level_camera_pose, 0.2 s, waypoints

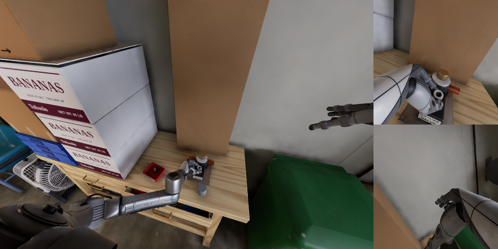R 409 225 318, -39 60 70, 86 -4 51, 104, tips 9 -10 133, 25 112 135, 7 113 135, -11 113 131. L 72 710 464, 75 63 20, 26 1 -97, 12, tips 15 -31 134, 17 -69 136, 7 -49 67, -11 -46 60. Camera 789, 0 62 78, 100 0 0
R602556329461560570586496551104t500500500i500500500m500500500r500500500 L518678366575563520526501403012t500500500i500500500m500500500r500500500

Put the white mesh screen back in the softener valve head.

L518678366575563521526501404013t500501500i500499500r500501501
